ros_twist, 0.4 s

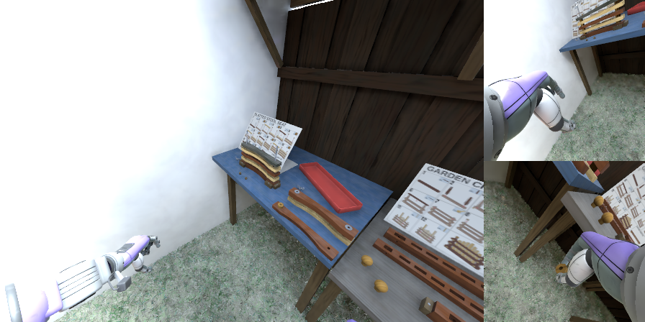R 207 -309 731, -12 -13 -98, 81 -59 -2, 10, tips 15 28 124, 15 62 125, 7 45 63, -10 43 55. L 372 314 879, 19 -15 -97, -98 -3 -19, 36, tips 15 -11 124, 15 -82 125, 6 -43 74, -10 -41 66. Base. Head 2 33. Camera 100 3 1449, 84 3 -55, 4 -100 0

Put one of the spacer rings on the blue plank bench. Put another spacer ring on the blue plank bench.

right_twist: {linear: {x: 0.064, y: 0.056, z: 0.225}, angular: {x: 0.51, y: -0.50, z: -0.18}}
right_gripper: {position: 0.000}
right_thumb: {thumb_x: 0.000, thumb_y: 0.000, thumb_z: 0.000}
right_index: {index_x: 0.000, index_y: 0.000, index_z: 0.000}
right_middle: {middle_x: 0.000, middle_y: 0.000, middle_z: 0.000}
right_ring: {ring_x: 0.000, ring_y: 0.000, ring_z: 0.000}
left_twist: {linear: {x: 0.123, y: 0.040, z: 0.189}, angular: {x: -0.15, y: 0.01, z: -0.01}}
left_gripper: {position: 0.036}
left_thumb: {thumb_x: 0.000, thumb_y: 0.000, thumb_z: 0.000}
left_index: {index_x: 0.000, index_y: 0.000, index_z: 0.000}
left_middle: {middle_x: 0.000, middle_y: 0.000, middle_z: 0.000}
left_ring: {ring_x: 0.000, ring_y: 0.000, ring_z: 0.000}
cmd_vel: {linear: {x: 0.000, y: 0.000}, angular: {z: 0.000}}
head: {pan: 0.00, tilt: 0.00}
